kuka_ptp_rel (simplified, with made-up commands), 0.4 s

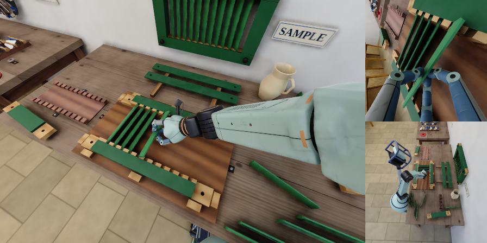R joints -42 8 127 82 31 58, 243 428 57, -4 75 -66, -1 -66 -75, 4, tips 0 -12 146, 7 6 144, -6 6 144. Torso joints 194. Base. Head 23 56. Camera 42 238 517, 51 22 -83, 39 -92 0

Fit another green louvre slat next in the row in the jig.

PTP_REL {A1 -1.93, A2 0.79, A3 1.16, A4 8.13, A5 -3.46, A6 -6.66}
GRIP(0.0)
